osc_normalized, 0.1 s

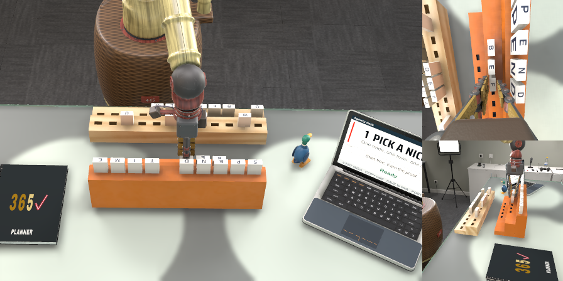R 668 91 133, 0 0 -100, 100 -6 0, 22. Camera 1821 -1 1590, -63 9 -77, 8 100 4

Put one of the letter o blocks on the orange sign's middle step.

[-0.032, 0.009, 0.063, 0.000, 0.000, 0.000, 0.58]
